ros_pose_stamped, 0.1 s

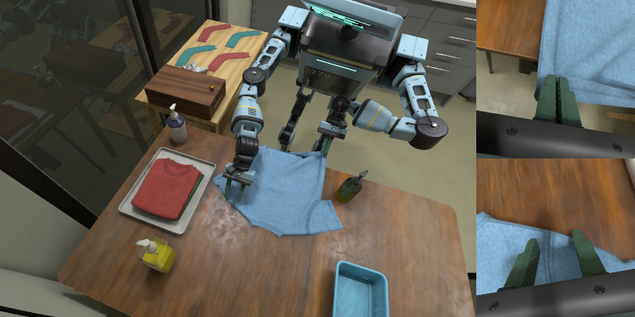R 824 -172 31, 61 5 -79, 9 -100 1, 42. L 457 92 46, 64 4 -77, 8 -100 1, 3. Base. Camera 1192 -10 871, -53 -22 -82, -43 90 4
right_pose: {position: {x: 0.8243, y: -0.1724, z: 0.0315}, orientation: {x: -0.945, y: -0.043, z: -0.323, w: 0.009}}
right_gripper: {position: 0.0419}
left_pose: {position: {x: 0.4568, y: 0.0924, z: 0.0462}, orientation: {x: -0.940, y: -0.038, z: -0.340, w: 0.009}}
left_gripper: {position: 0.0030}
base: {forward: 0.0000, left: 0.0000, turn_left: 0.000}

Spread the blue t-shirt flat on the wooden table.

right_pose: {position: {x: 0.8225, y: -0.1711, z: 0.0295}, orientation: {x: -0.945, y: -0.042, z: -0.323, w: 0.009}}
left_pose: {position: {x: 0.4568, y: 0.0925, z: 0.0462}, orientation: {x: -0.940, y: -0.038, z: -0.340, w: 0.010}}
left_gripper: {position: 0.0000}
